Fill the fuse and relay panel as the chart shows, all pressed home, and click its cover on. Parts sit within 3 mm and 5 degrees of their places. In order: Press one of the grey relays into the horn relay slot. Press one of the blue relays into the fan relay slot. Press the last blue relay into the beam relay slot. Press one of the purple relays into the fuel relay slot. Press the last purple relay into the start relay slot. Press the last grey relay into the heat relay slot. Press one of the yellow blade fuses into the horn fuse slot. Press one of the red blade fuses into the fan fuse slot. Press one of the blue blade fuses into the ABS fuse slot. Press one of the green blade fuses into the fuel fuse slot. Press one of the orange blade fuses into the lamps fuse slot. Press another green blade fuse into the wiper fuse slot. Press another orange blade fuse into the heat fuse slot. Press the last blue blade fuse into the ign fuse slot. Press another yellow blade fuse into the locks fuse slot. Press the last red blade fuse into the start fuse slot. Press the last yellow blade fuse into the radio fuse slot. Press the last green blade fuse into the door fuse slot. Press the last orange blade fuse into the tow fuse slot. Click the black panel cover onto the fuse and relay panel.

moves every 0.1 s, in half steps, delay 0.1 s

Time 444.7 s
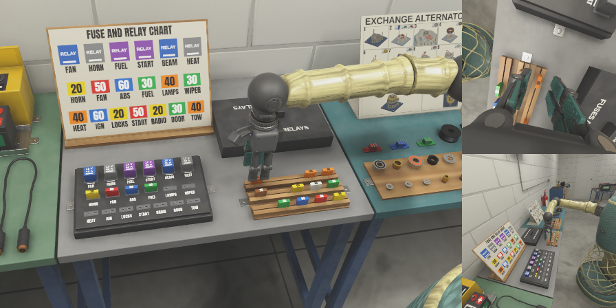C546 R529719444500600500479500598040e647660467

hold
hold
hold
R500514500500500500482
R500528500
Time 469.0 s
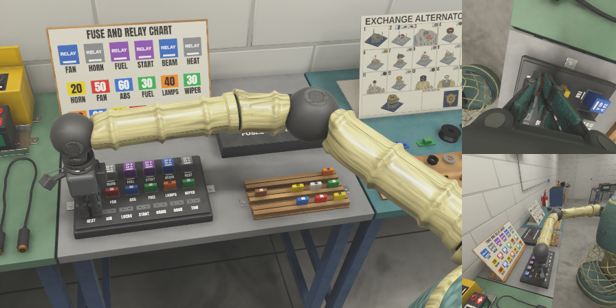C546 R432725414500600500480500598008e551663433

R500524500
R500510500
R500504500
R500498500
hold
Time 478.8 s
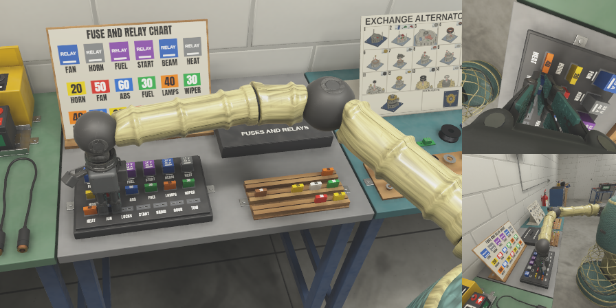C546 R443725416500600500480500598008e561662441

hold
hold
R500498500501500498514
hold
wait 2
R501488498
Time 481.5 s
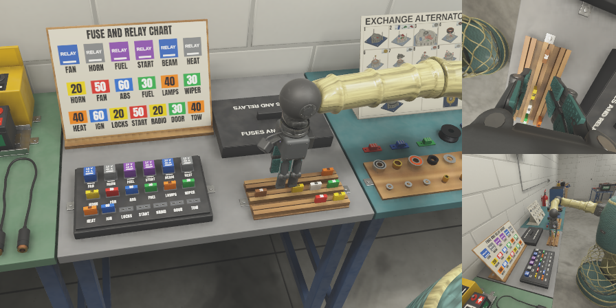C546 R548715437500600500479500598040e662659465

R550526508
R524526504
R508512503
R502502501
hold
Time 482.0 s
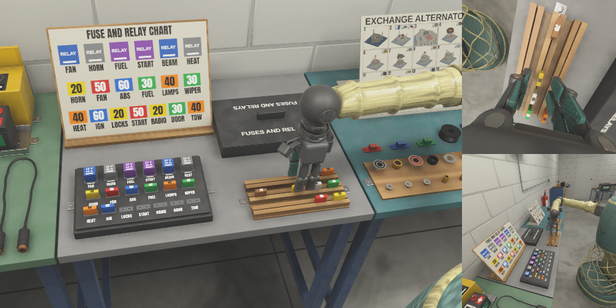C546 R557720439500600499479501598040e675662462

hold
R498514499500502500482
R498528499
R500534500
R501532498
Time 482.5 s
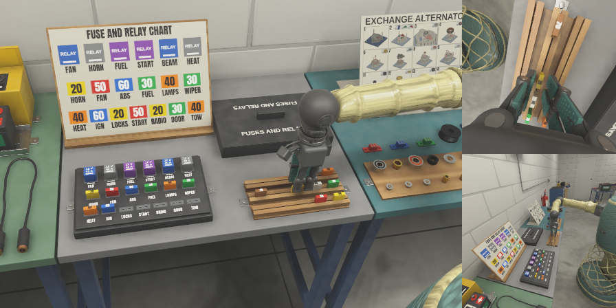C546 R557724439501600499480501598021e674663462

R501522498
R498512499
R498504499
hold
R501500498500500500478
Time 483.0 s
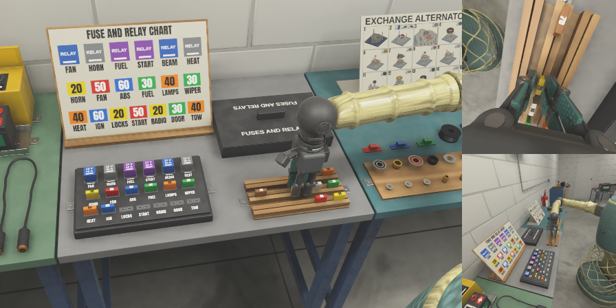C546 R557728439500600499480501598022e674665462

hold
hold
hold
hold
hold
R496472499
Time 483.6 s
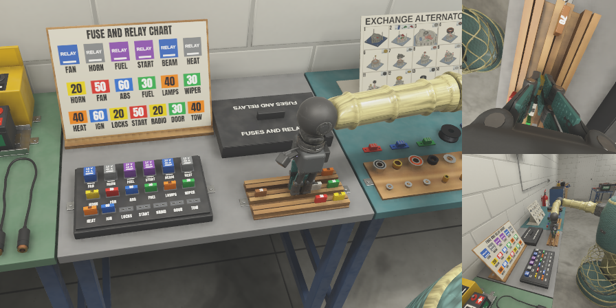C546 R557728439500600499480501598008e674665462

R488448498e487480502
R463440492e459480509
R433448486
R401464481
R381476477e375480519
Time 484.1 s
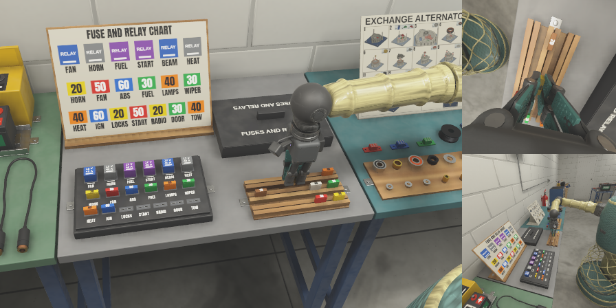C546 R549717438500600499480501598008e666660464

R371488475e366488514
R371496475e369492506
R371500475e367498499
R372500474e372498493
R370500473e374496485
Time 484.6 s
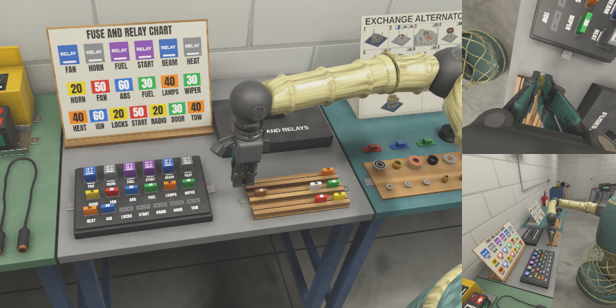C546 R516714431501600499480501598008e630657466

R369502475e372500478
R369500475e372504472
R371502475
R373504476
R377506477
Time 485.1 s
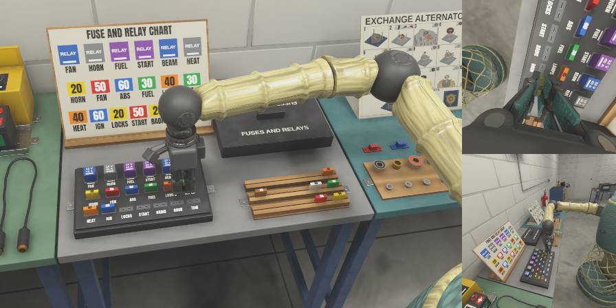C546 R482714424502600499480501598008e596656459

R389510479
R406516483e417518459
R434522488e443520470
R461526495
R483518501
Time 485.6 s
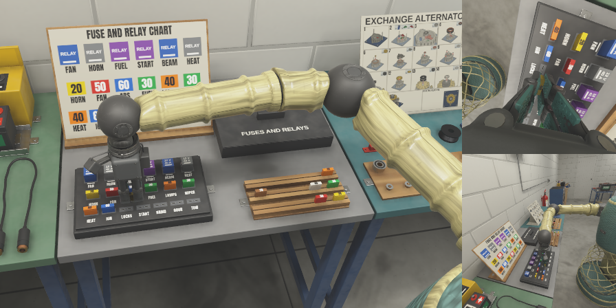C546 R455717418501600499480501598008e571658447

hold
hold
hold
hold
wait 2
R503504499
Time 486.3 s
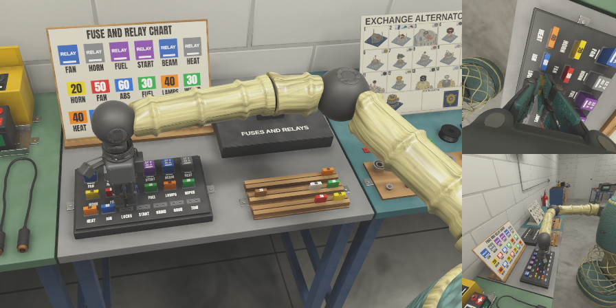C546 R452720418500600500480500598008e569660446

R503508499
R503512499
R501512498
R500514500
R500512500
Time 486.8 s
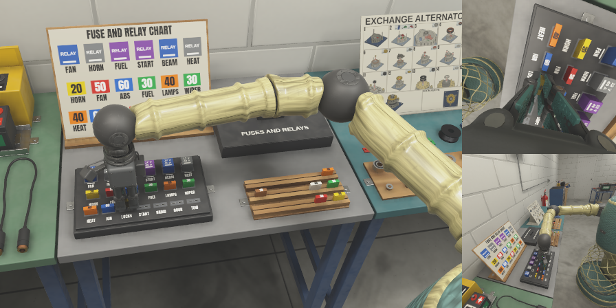C546 R453722418500600500480500598008e569661447

hold
hold
R500522500
R500534500
R500538500
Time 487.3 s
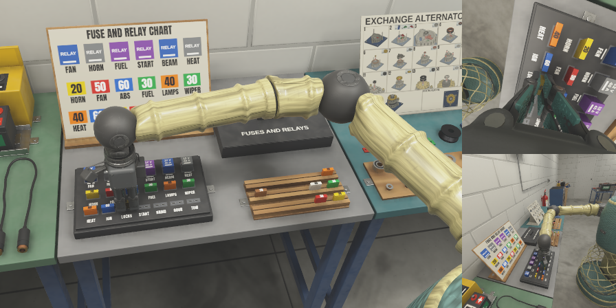C546 R453724418500600500480500598008e569661447

R500540500
R500544500
hold
R500528500
R500510500
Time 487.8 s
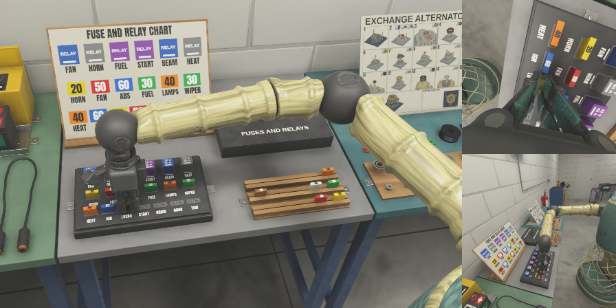C546 R453725418499600500480500598008e569662447

R500504500
R500498500
hold
R501498498501500498500
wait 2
R501498498501500498514
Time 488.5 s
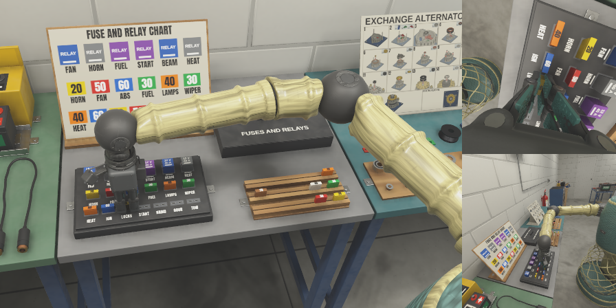C546 R453725418500600500480500598008e570662447

hold
R500498500
hold
R500488500
R503466499
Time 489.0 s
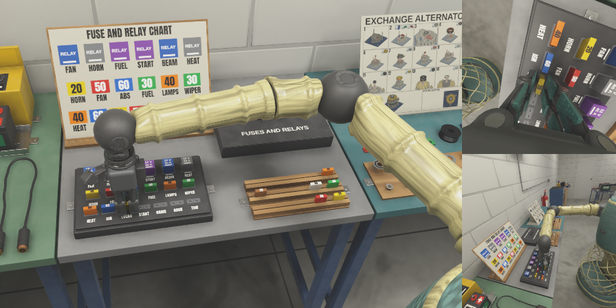C546 R453725418501600500480500598022e569661447

R521454501
R551458505e547482524
R583472509500500500518e575494540
R609482514e600492548
R624488514e614490549
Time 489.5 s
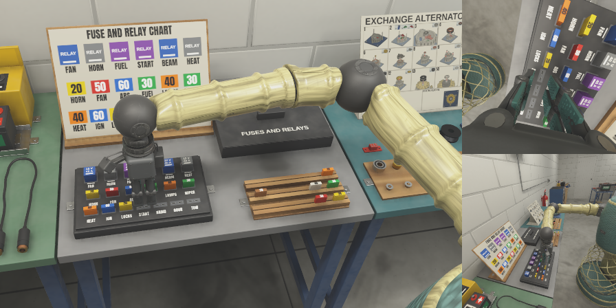C546 R466715420500600500480500598038e579657452

R629496512e618496544
R629500512e618500538
R631502513e620504532
R633500513
R628500514
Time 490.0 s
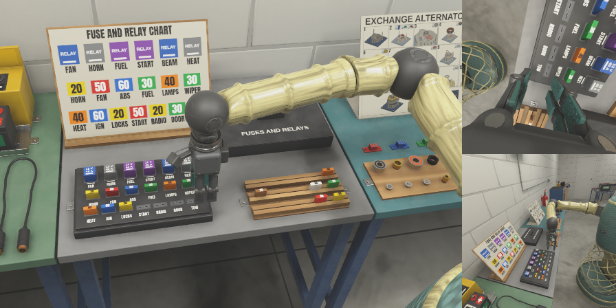C546 R501714423500600501480499598040e610656463

R628502514
R631502513e631508506
R631500513e633514501
R630500514e638508492
R630502514e639506483
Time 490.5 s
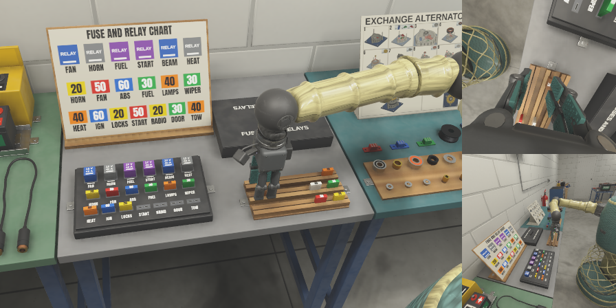C546 R535714427500600500480500598040e645657467

R631506513e641512476
R621506511e630512470
R604514510e612518468
R578520507
R551526505
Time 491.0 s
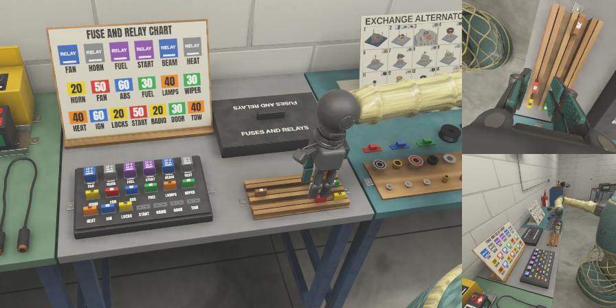C546 R566716431500600500480500598040e680660460

R527524503
R510512501
hold
hold
hold
R498514499500500500482
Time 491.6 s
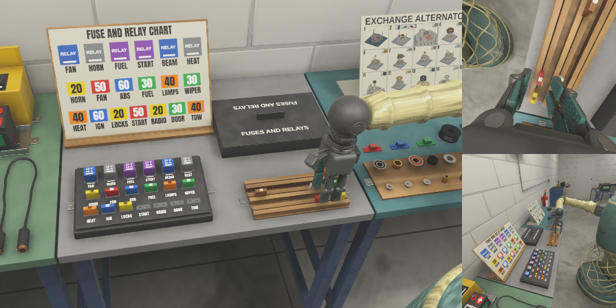C546 R571720431500600500480500598040e688662458

R498528499
R500534500
R500530500
R498522499
R499514497
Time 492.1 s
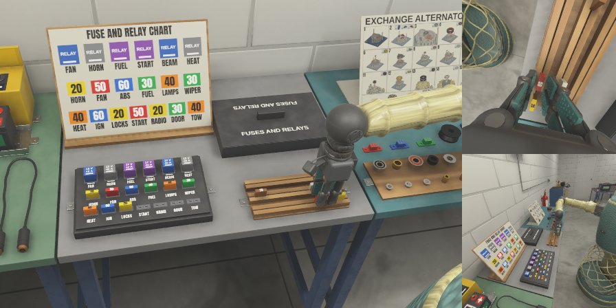C546 R571727432500600500480500598022e688665458

hold
hold
R500498500500500500478
hold
hold
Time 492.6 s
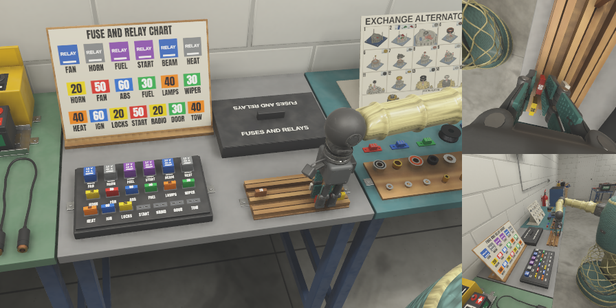C546 R571728431500600500480500598019e688665458

hold
hold
hold
R496476499
R486452497e490484505
R453446495e449482519
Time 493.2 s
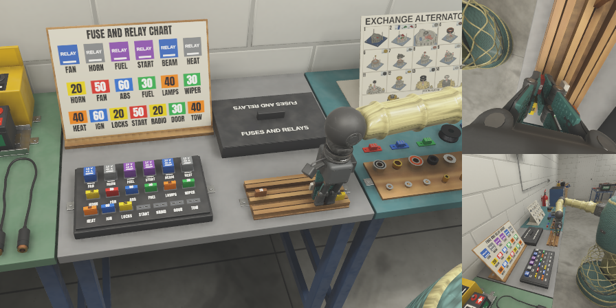C546 R571727431500600500480500598008e688664458

R418456491e411480531
R389472490e382478536
R375484487e366484533
R372494486e363488525
R371498488e368490517
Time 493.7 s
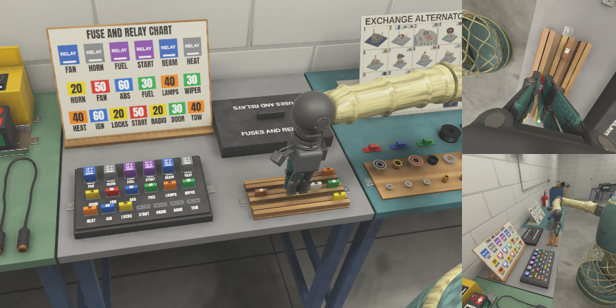C546 R549717429501600499480501598008e662659465

R369500487e366494510
R369500487e370496503
R369500487e375496496
R369500487e373502489
R368500489
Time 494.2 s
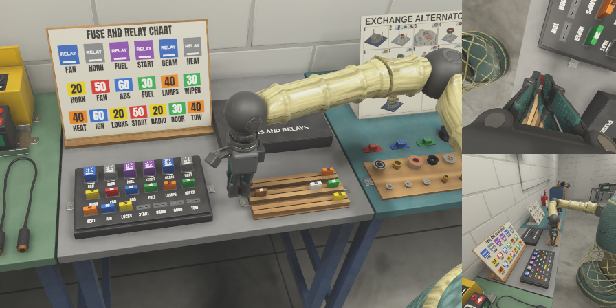C546 R514716426502600499480501598008e626657466

R371500488
R371502488
R375502489e387508466
R387504491
R405508493
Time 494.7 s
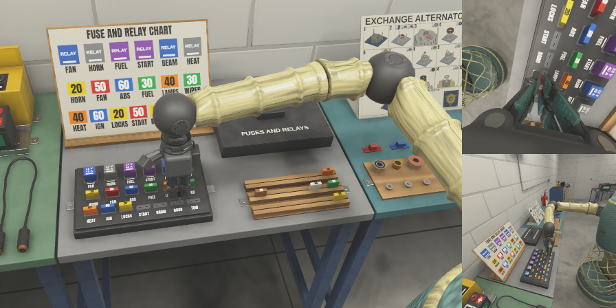C546 R479716422502600499480501598008e593657458

R432514494
R454516497
R478512501
hold
hold
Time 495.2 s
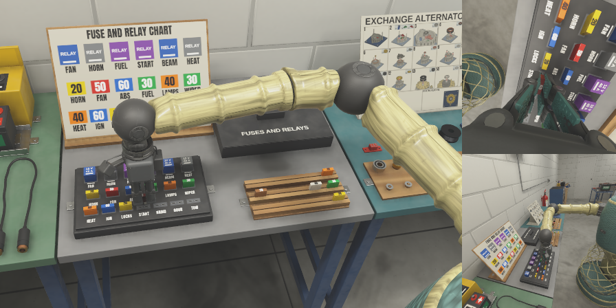C546 R462719420501600500480500598008e578659452

hold
R500504500
R503508499
R503510499
R502512501
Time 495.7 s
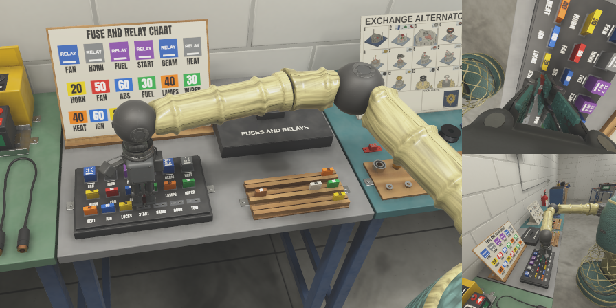C546 R463720420501600500480500598008e578659452

R500514500
R500512500
R500508500
hold
hold
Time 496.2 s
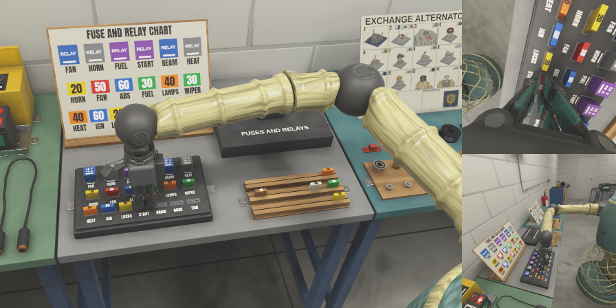C546 R463722420500600500480500598008e578660452

R500520500
R500532500
R500538500
R500540500
R500542500
hold
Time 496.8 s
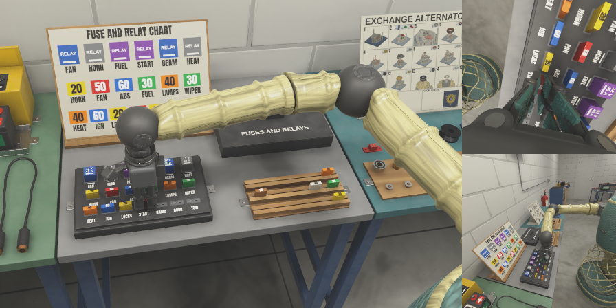C546 R463724420499600500480499598008e579661452

R500530500
R500516500
R500508500
R500502500
hold
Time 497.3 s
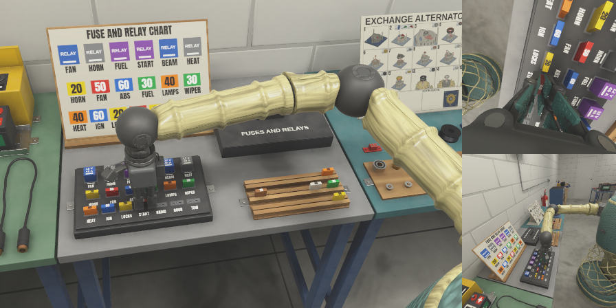C546 R463724420500600500480500598008e579661452

hold
R500514500e498512499
R500526500e500520500
R500536500
R500544500
R500546500
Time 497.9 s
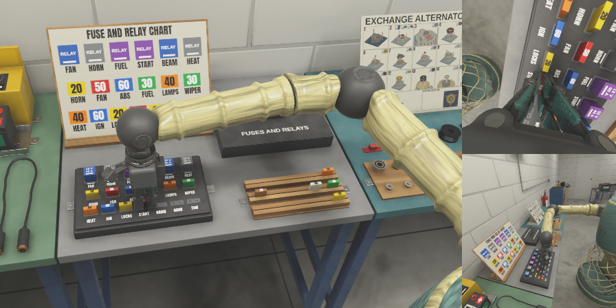C546 R463724420499600500480500598008e579662452

hold
R500526500
R500510500
R500502500
R500496500
hold
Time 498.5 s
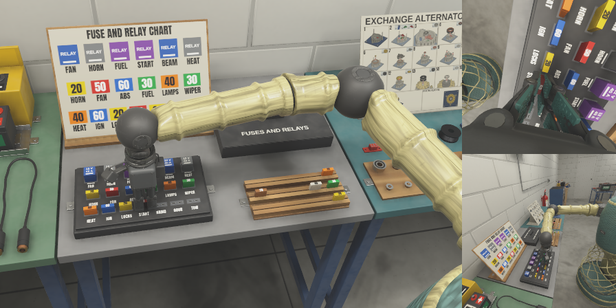C546 R463725420500600500480500598008e579662452

hold
R500496500501500498514
hold
hold
R501500498500500500500
R501488498
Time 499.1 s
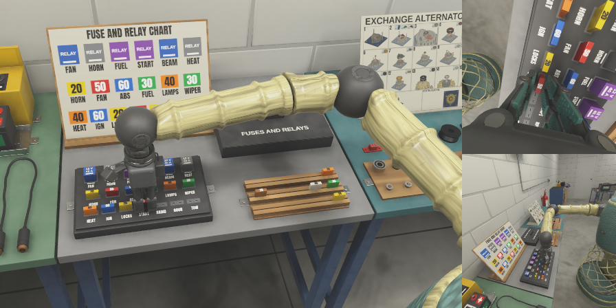C546 R463724420501600500480500598022e578661452

R502466501
R520454503
R553460505
R588472509500500500518e579492535
R612482512
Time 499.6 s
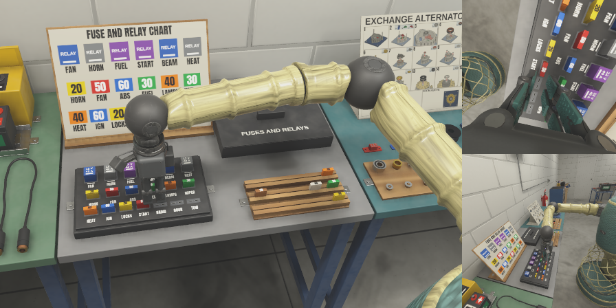C546 R471716421500600500480500598022e584657454

R625490513
R628498509
R629500512e621504528
R633500513e630506523
R633502513e626508515
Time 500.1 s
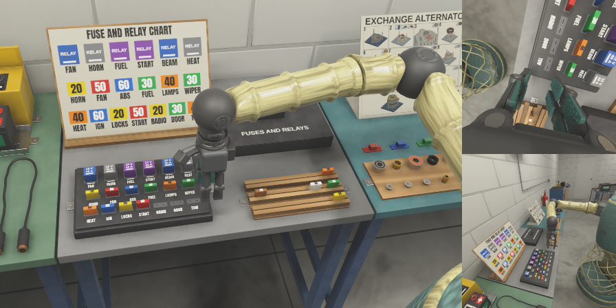C546 R500714424499600500480499598040e614656464

R633502513
R631500513
R633502513e633510494
R631502513
R633502513
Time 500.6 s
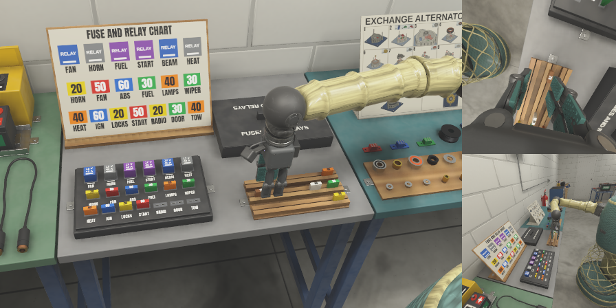C546 R539714429499600500480500598040e650657466

R631502513
R629504512e638516460
R620508513e629522455
R606514511e613520454
R580520508e585514461
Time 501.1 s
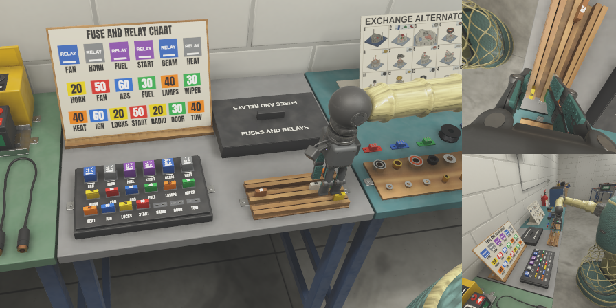C546 R573715433499600500480500598040e688661458

R551528505e551516473
R527524503
R510512501
hold
hold
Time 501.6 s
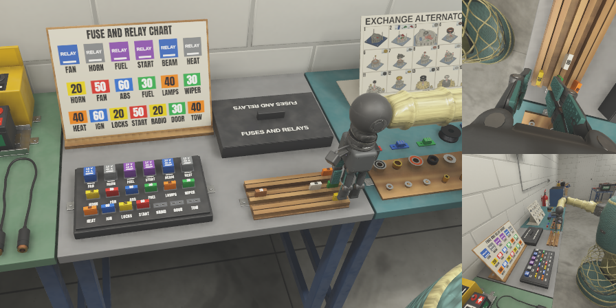C546 R583720434500600500480500598040e702664451

hold
R499514497500500500482
R499528497
R499534497
R500532500
R500522500
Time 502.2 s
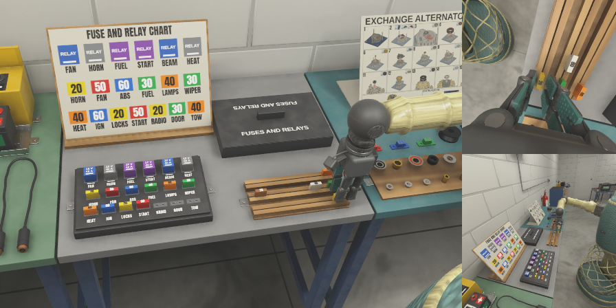C546 R583725434500600499480501598022e701666451

R500512500
hold
hold
R499500497500500500478
hold
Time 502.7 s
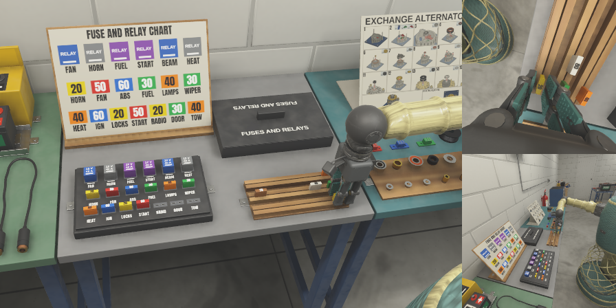C546 R583728434500600500480500598022e701666451

hold
hold
R500500500
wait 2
R498476499
R492450499
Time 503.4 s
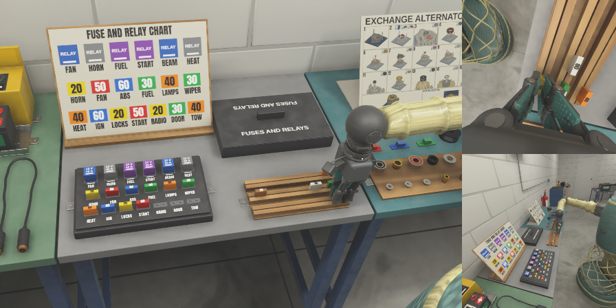C546 R583728434500600499480501598008e701666451

R470442496
R441450493e432482532
R410462491e402484545
R389474490e380480548
R379484489e367480544
